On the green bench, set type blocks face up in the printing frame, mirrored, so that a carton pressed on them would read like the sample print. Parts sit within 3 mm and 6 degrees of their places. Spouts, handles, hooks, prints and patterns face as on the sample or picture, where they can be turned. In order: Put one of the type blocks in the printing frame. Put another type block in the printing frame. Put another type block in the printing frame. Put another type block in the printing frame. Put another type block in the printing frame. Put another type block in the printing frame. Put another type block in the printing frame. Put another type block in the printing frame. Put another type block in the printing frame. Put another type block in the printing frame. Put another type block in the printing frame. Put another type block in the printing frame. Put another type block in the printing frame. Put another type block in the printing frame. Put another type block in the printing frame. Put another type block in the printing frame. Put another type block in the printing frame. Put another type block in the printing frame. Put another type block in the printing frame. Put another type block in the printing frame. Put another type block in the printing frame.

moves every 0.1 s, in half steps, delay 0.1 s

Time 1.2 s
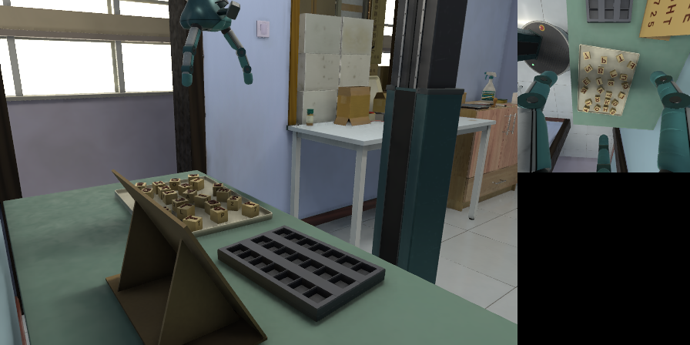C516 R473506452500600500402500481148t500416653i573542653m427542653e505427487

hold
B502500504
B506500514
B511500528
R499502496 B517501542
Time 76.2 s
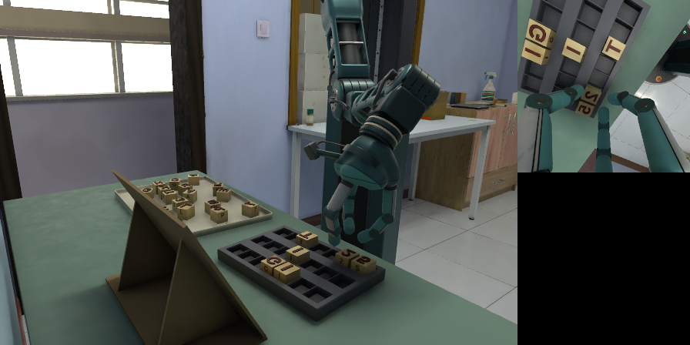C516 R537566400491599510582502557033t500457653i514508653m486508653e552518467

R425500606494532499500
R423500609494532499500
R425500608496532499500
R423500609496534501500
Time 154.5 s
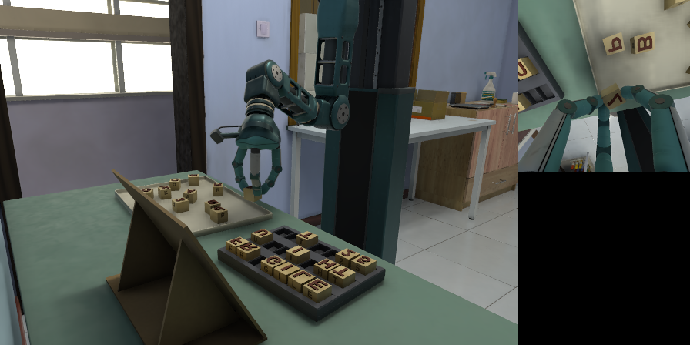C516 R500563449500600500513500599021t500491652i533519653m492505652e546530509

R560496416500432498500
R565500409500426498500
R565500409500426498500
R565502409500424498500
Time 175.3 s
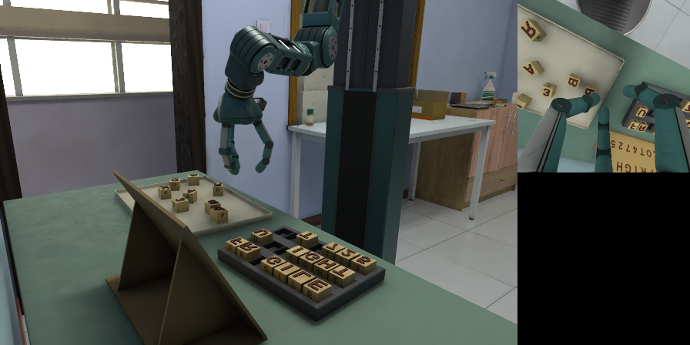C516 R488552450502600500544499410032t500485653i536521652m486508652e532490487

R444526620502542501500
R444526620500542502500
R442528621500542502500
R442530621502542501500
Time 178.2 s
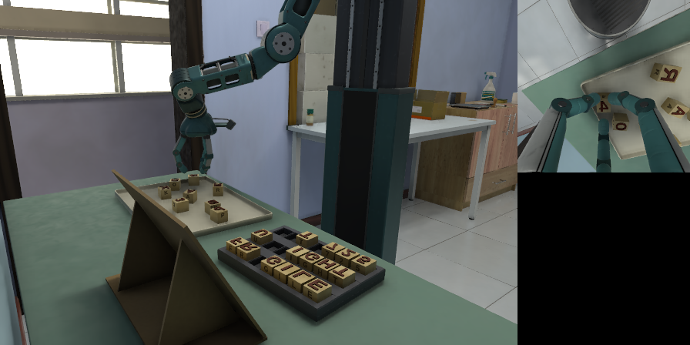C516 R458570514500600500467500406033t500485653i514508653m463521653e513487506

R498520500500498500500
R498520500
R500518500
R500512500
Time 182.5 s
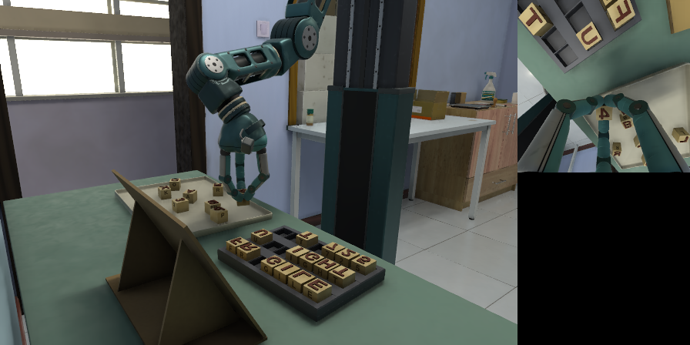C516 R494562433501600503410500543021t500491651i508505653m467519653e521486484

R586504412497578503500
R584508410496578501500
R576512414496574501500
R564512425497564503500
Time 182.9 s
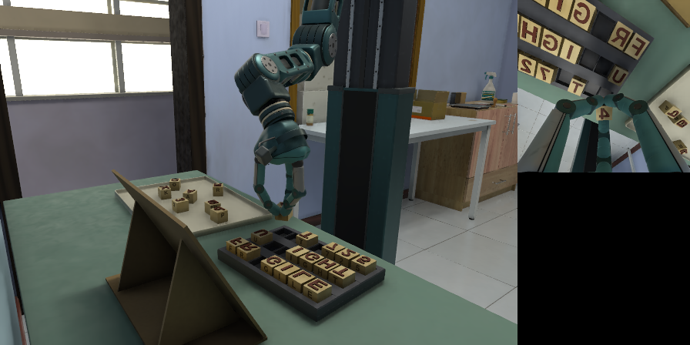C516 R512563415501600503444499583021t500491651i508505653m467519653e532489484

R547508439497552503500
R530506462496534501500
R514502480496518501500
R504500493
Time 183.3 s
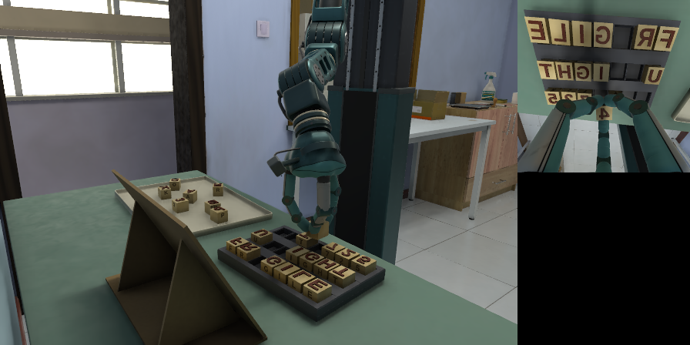C516 R523565402501600501478499598021t500491651i508505653m467519653e537488479

hold
hold
R498504500502500500500
R498510500504502501500
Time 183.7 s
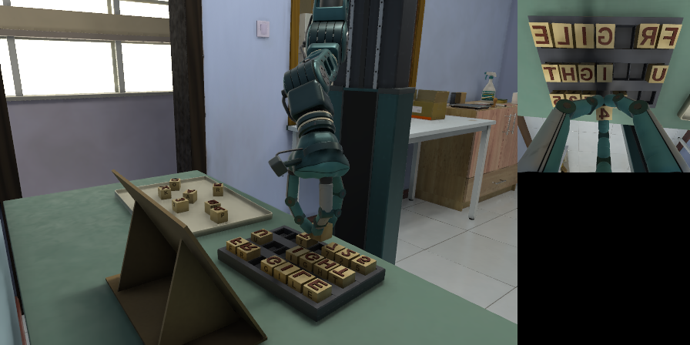C516 R523565401501600500480500598021t500491651i508505653m467519653e538488479

R498516500506502501500
R500522500
R500522500502500501500
R500520500
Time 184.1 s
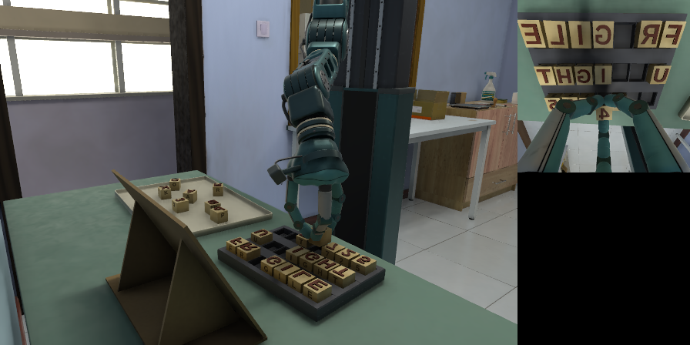C516 R523568401501600504481496598021t500491651i508505653m467519653e537486476

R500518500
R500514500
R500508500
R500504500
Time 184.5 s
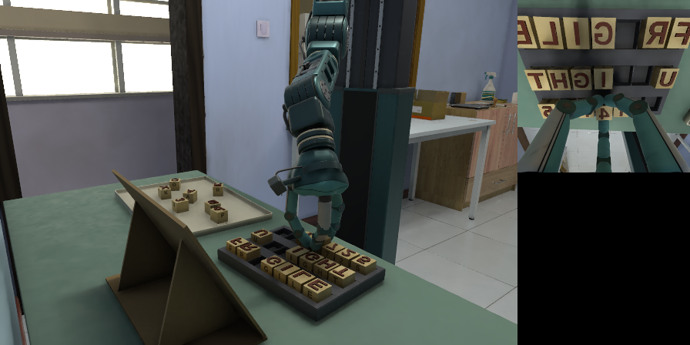C516 R523572401500600504482496598021t500491651i508505653m467519653e536485474

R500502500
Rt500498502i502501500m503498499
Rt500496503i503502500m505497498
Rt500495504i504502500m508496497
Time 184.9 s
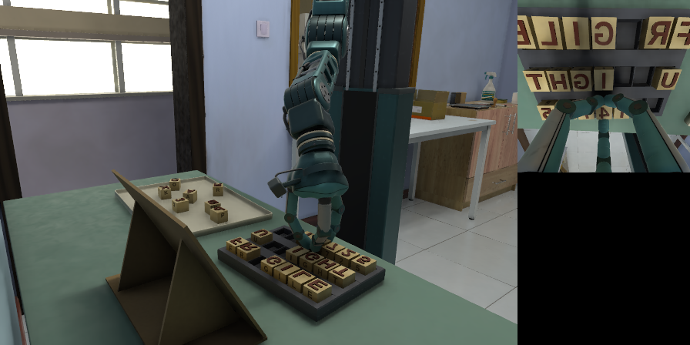C516 R523573401500600504482496598021t500491651i508505653m467519653e536485473

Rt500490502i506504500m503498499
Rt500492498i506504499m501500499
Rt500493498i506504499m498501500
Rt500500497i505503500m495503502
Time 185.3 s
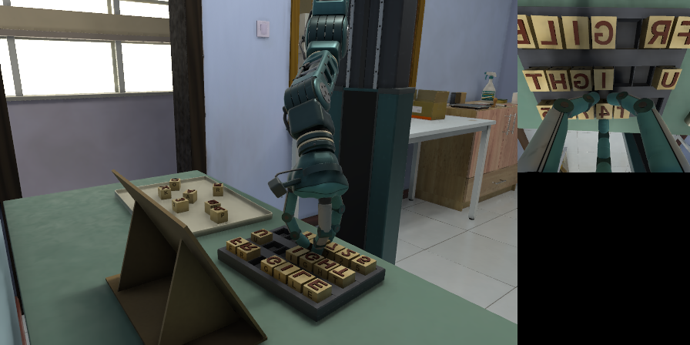C516 R523573401500600504482496598031t500482654i514508652m468518652e536485473

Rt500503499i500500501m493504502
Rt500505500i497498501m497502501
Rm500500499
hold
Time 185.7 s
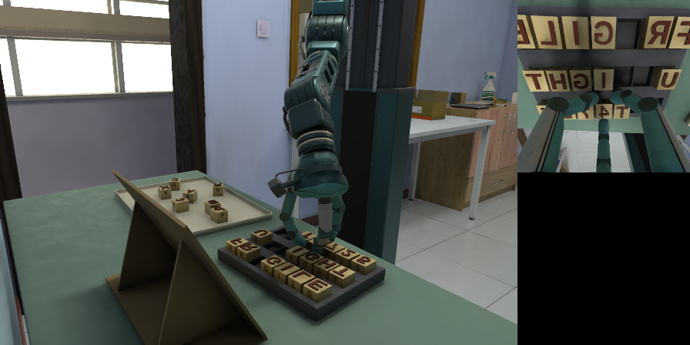C516 R523573401500600504482496598037t500483652i517510653m462522654e536485473

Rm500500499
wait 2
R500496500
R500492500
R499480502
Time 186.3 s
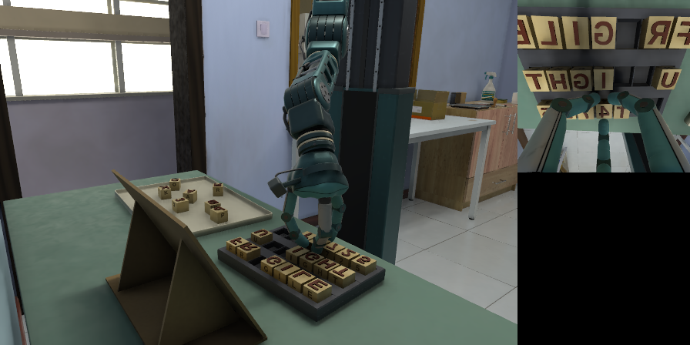C516 R523572401500600504482496598033t500485653i514508653m463521653e536485473

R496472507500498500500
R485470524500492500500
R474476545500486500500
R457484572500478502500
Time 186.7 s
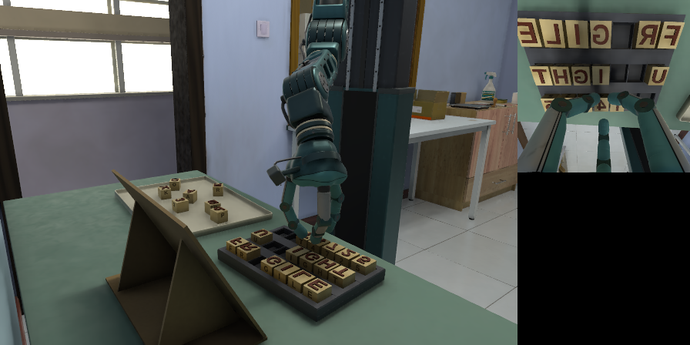C516 R522568403500600504479496598033t500485653i514508653m463521653e537487478

R445494595499470504500
R436500612499464504500
R433500617499462504500
R432500619501462504500
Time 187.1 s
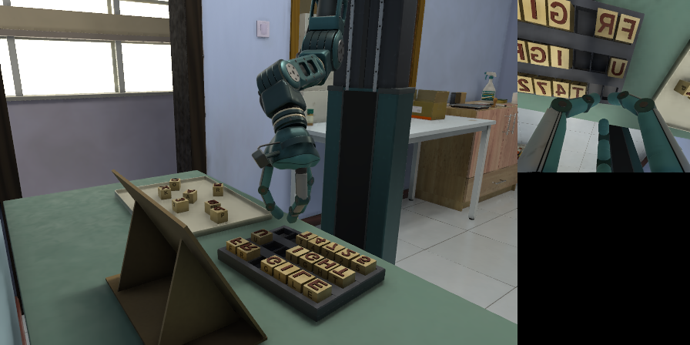C516 R511566421497600503461496592033t500485653i514508653m463521653e537492492

R432502619501462506500
R431502617503464505500
R431502617503464505500
R429504618503462505500
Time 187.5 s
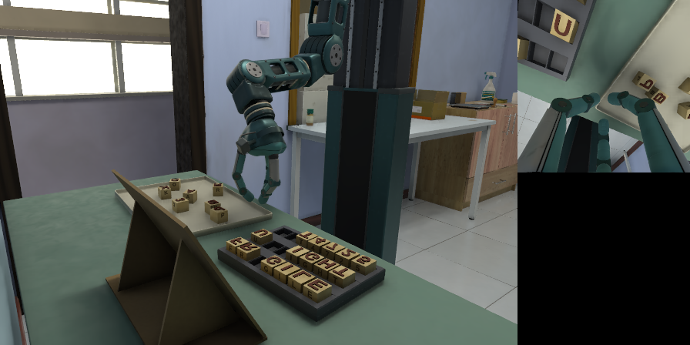C516 R497565445493600501438495578033t500485653i514508653m463521653e538494502

R430508619504462507500
R431512617506464507500
R432516613506464507500
R443516596505470505500
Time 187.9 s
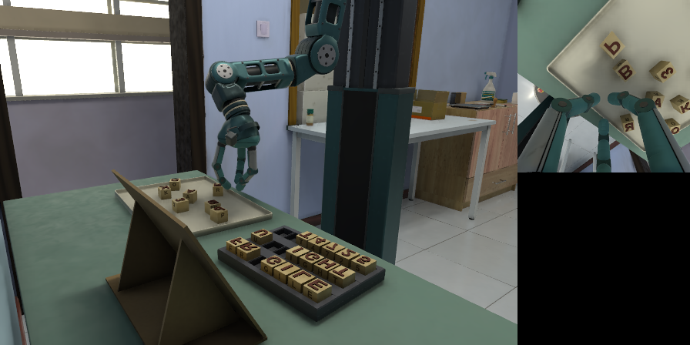C516 R483567469489599499420492560033t500485653i514508653m463521653e535493506

R454514577505476503500
R470508548505486503500
R484502526503492503500
hold
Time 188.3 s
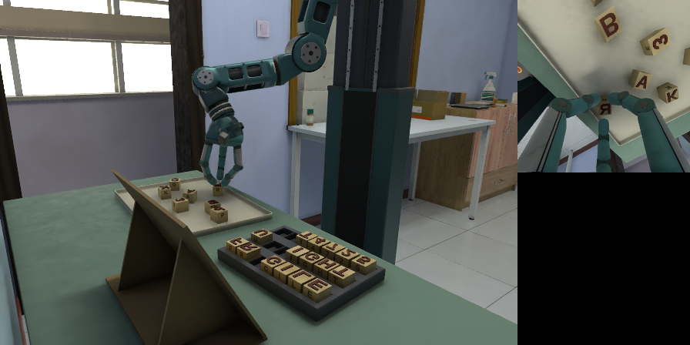C516 R474569485487599498411489545033t500485653i514508653m463521653e528492507

R499500502
R500500500502500500500
hold
hold
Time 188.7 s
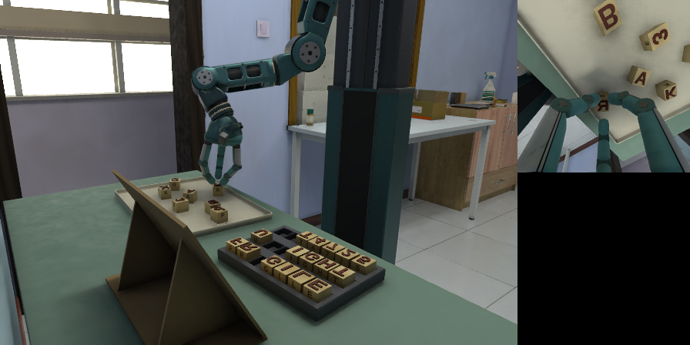C516 R473569486486599499411488544033t500485653i514508653m463521653e528492507

R498506500
R500514500
R500520500
R500522500
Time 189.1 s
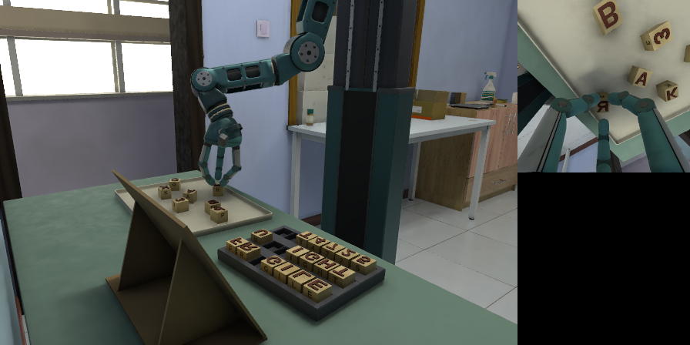C516 R473571486486599499411488544033t500485653i514508653m463521653e527492507

R500518500
R500514500
hold
R500502500
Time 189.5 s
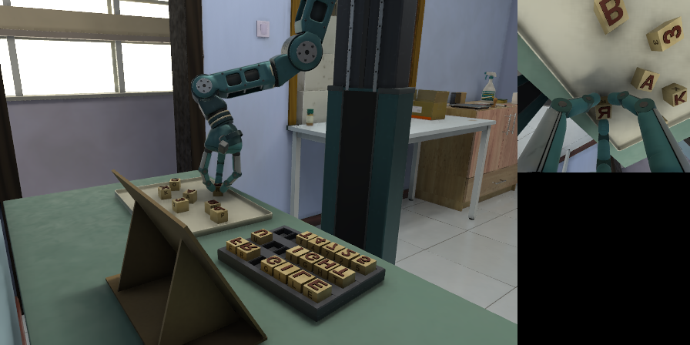C516 R473574486486599499411488543033t500485653i514508653m463521653e526492507

hold
hold
Rt500505500i495497500m507496500
hold
hold
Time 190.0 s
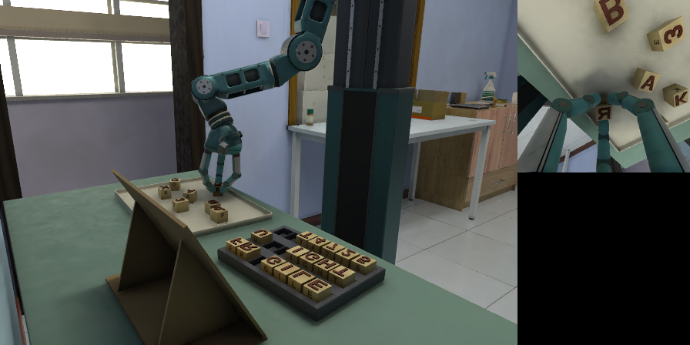C516 R473575486486599499411488543028t500487653i512507653m466520653e526492507

Rt500503499i497498499m505497499
Rt500504499i496498498m507496498
Rt500505499i495497498m509495498
Rt500506498i494496497m512493497
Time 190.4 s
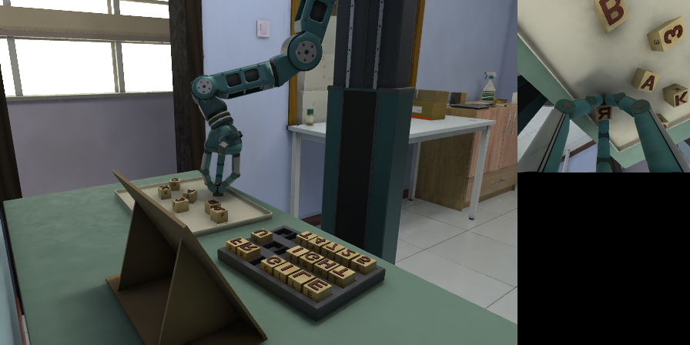C516 R473575486486599499411488543023t500489653i510506653m467519653e526492507

Ri494496497m513492496
Rm514492496
hold
hold
R500496500
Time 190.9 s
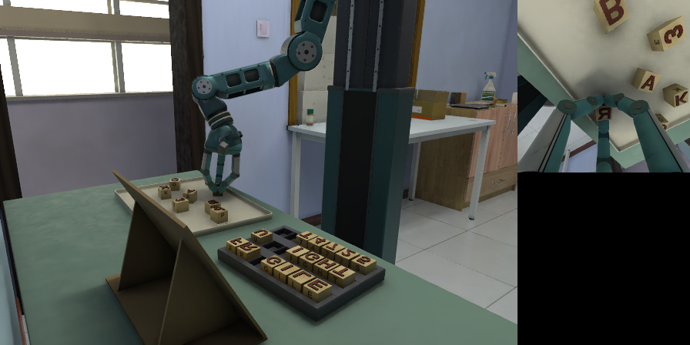C516 R473575486486599499411488543021t500491653i508505652m467519653e526492507

R500490500
R500476500
R501462498
R502454491500502500500
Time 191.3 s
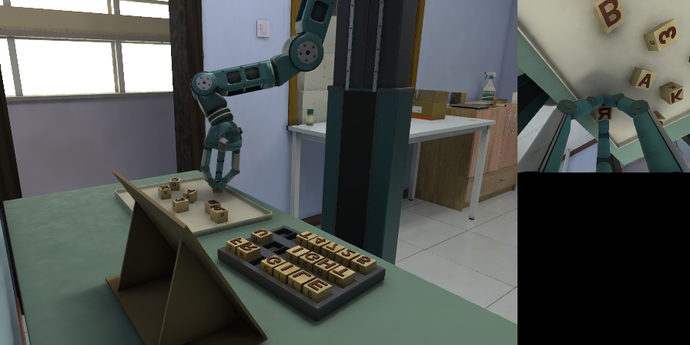C516 R473571486486599499411488544021t500491653i508505652m467519653e527492507

R508452482500506500500
R517456457500512498500
R525464432500520498500
R534472408500528500500
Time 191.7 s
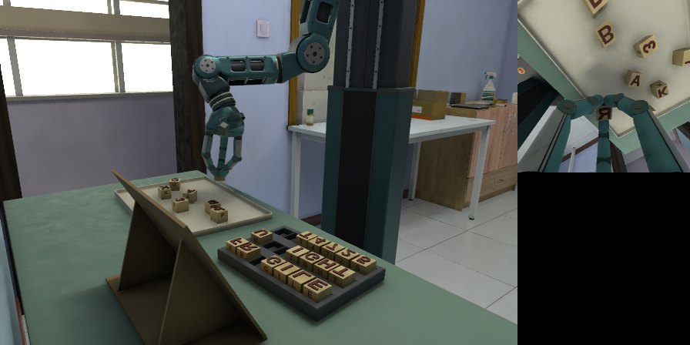C516 R476562480487599500413489549021t500491653i508505652m467519653e531493507

R541478394500532500500
R545480387500534498500
R545480385498534499500
R544480383498534500500
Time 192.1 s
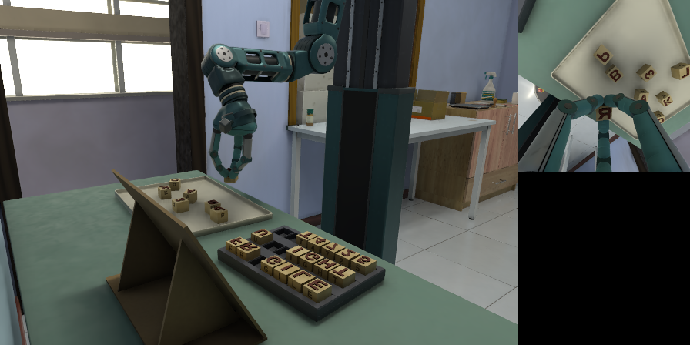C516 R484557459488599504427488567021t500491653i508505652m467519653e534493503

R542480383498534500500
R544480381500536500500
R544480383500536500500
R544480381498536500500
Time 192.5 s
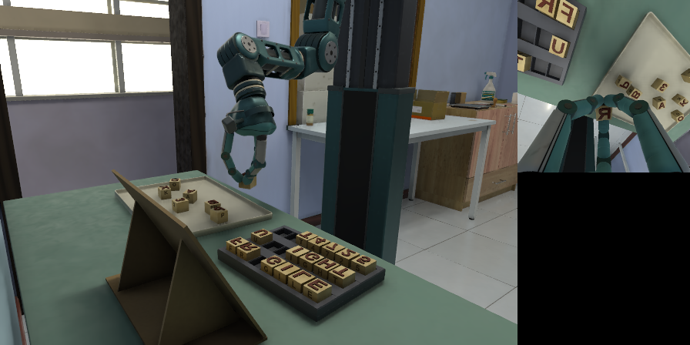C516 R493553435489599507445488583021t500491653i508505652m467519653e534492497

R544480383498534500500
R543480385499534502500
R542480391499532502500
R536484407499528502500
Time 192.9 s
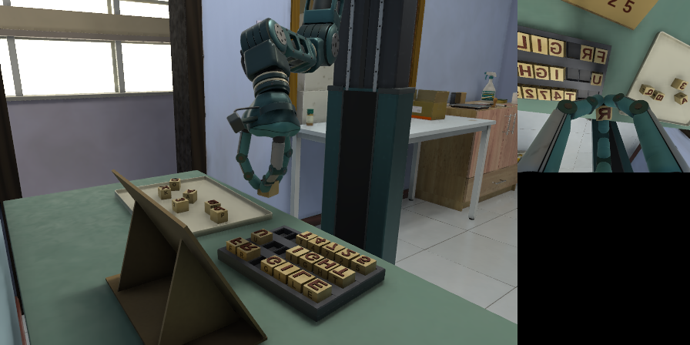C516 R502549411489599510467487593021t500491653i508505652m467519653e532488483

R528486428500522500500
R517492457500514500500
R507494478
R503498493498502500500
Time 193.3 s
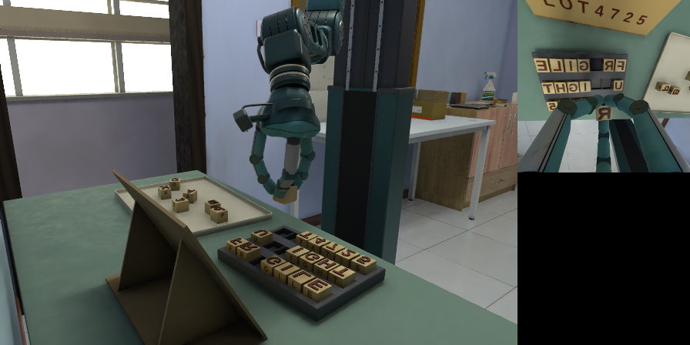C516 R507547398490599512480486597021t500491653i508505652m467519653e532483471

hold
R500500502
hold
R500502500
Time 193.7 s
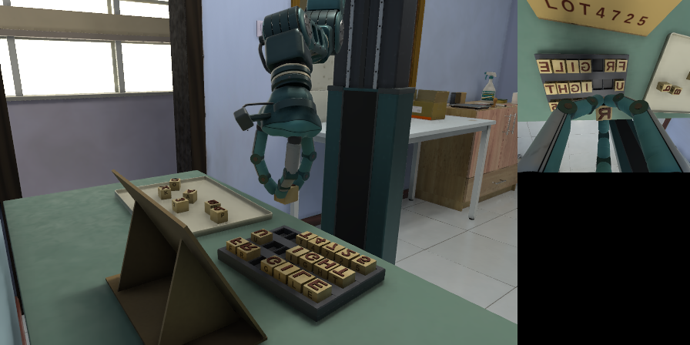C516 R508547398490599511480487597021t500491653i508505652m467519653e533483470

R500510500e500510500
R500524500e500526500
R500542502e500540500
R498552500e500544498
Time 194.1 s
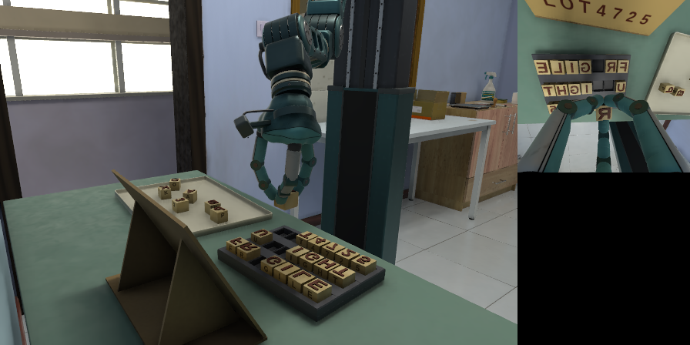C516 R508550398490599511480487597021t500491653i508505652m467519653e533485470

R500552500e500544498
R500546498e500544498
R500544500e500544500
R500536500e500544500
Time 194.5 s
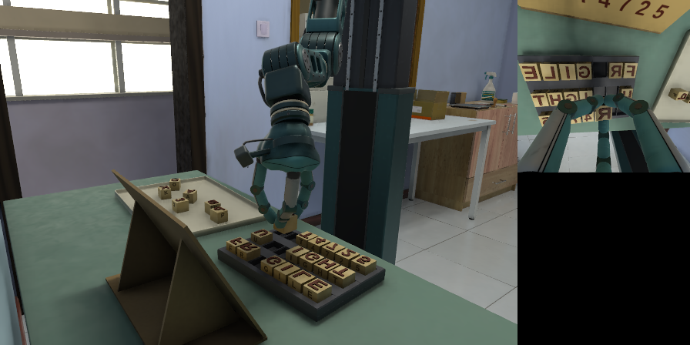C516 R508561398490599511480487597021t500491653i508505652m467519653e532494470

R500520500e500536500
hold
hold
hold
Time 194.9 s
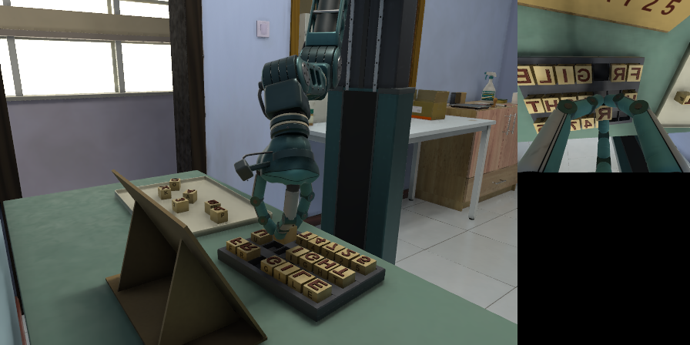C516 R508564398490599511480487597021t500491653i508505652m467519653e532501470

hold
R500506502
R500512502
R501520504
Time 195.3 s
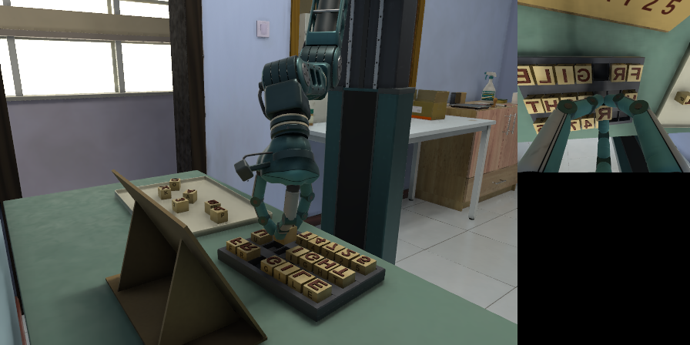C516 R508565398490599511480487597021t500491653i508505652m467519653e533501470

R500522502498500499500
R500524502
R498522500
R498518500
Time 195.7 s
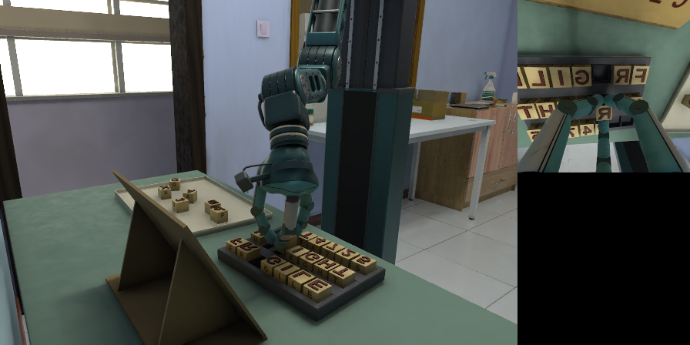C516 R508570398491599510480488597021t500491653i508505652m467519653e532501471

R500514498
R500510500
hold
R500502500
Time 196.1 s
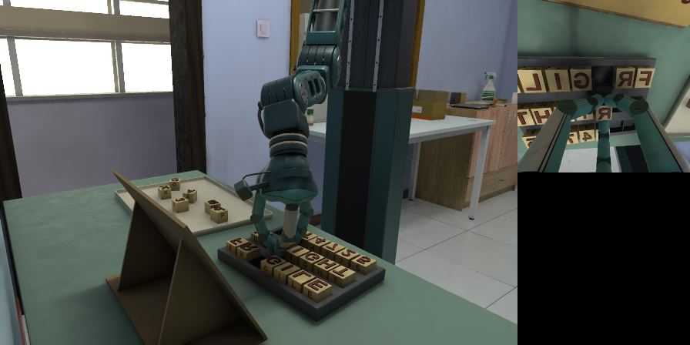C516 R508572398491599510480488597021t500491653i508505652m467519653e532501470

hold
hold
hold
Rt500492499i506504500m494503500
Rm491505500
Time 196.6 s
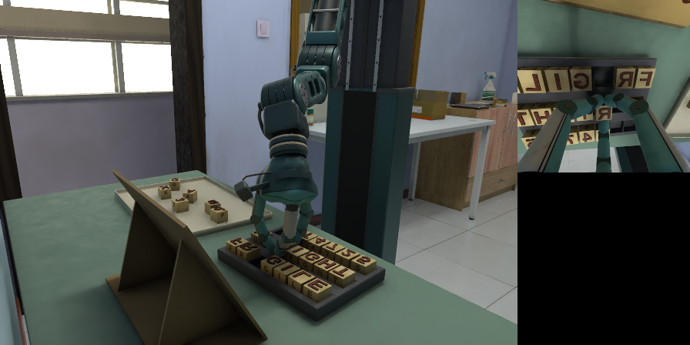C516 R508573398491599510480488597021t500491653i508505652m467519653e532501470

Rt500492499m490506500
Rt500494500i505503500m494503500
Rt500499500i502501500m501499499
Rt500501501i500500501m505497499
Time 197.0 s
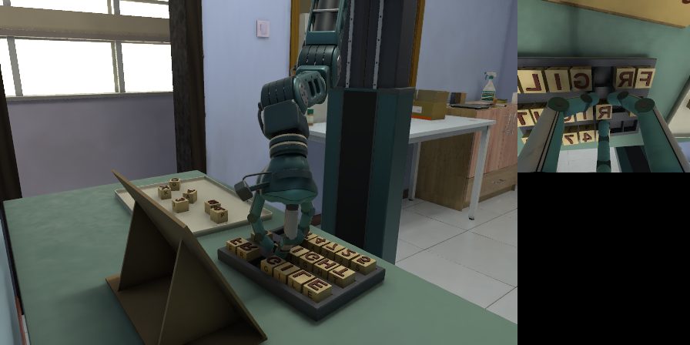C516 R508572398491599510480488597037t500482652i514508652m460523653e532501470

Ri499499501m507496500
Rt500502501i499499500m503498500
hold
Rt500501500m498501500
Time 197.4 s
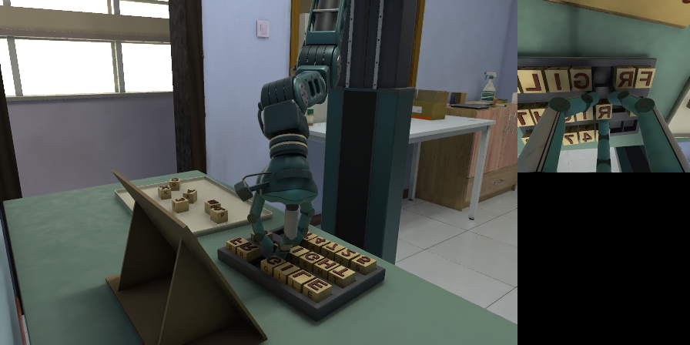C516 R508573398491599510480488597032t500483653i514508653m465520652e532501470

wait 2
R500496500
R500490500
R499480502
R496472507500498500500
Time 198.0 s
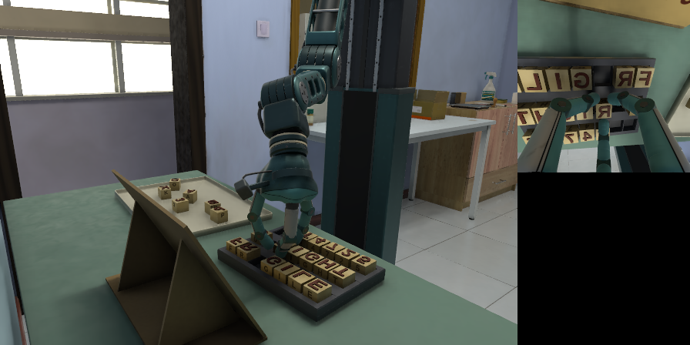C516 R508572398491599510480488597033t500484653i514508652m463521652e532501470

R485472522500494500500
R472476539500490498500
R456486564499484496500
R442494584499480494500
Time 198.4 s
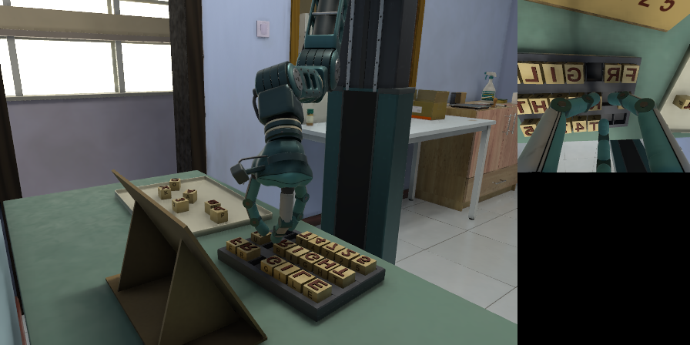C516 R505566402491599510476489597033t500484653i514508652m463521652e532503475

R433500598499476494500
R430500603499474494500
R428500603499474494500
R428500603499474494500
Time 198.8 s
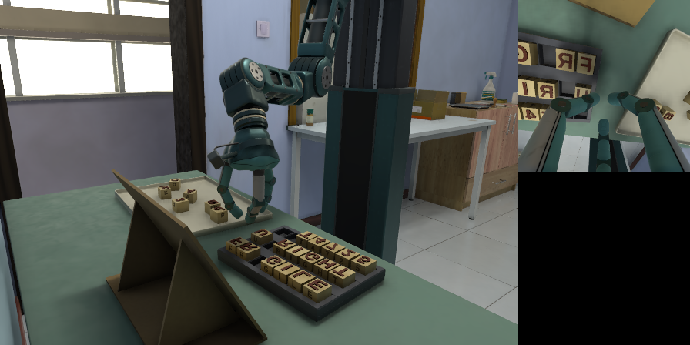C516 R492566421493600506461492592033t500484653i514508652m463521652e529507486

R426500604499474496500
R428502605499474496500
R426504606499474496500
R426506604499474496500
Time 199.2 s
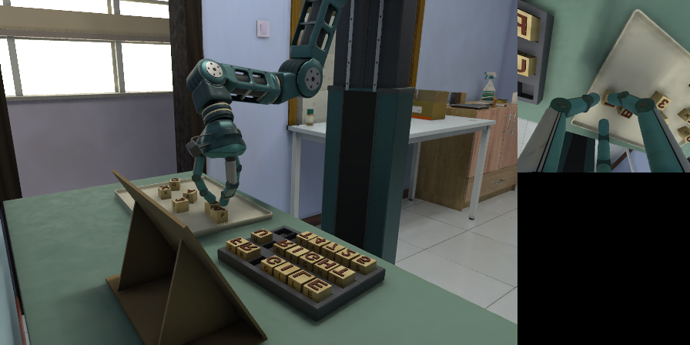C516 R477566442496600503444495583033t500484653i514508652m463521652e523507493

R429512601499474496500
R432518596499474496500
R442516584499478496500
R454512564500482498500
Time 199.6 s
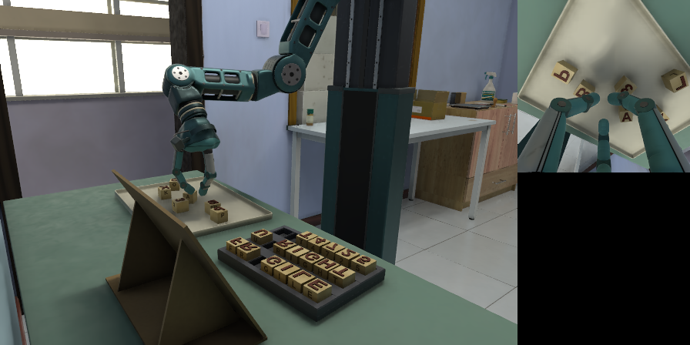C516 R463568463499600501430499571033t500484653i514508652m463521652e513504498

R470506540500490500500
R486502520500494500500
R495500505
hold
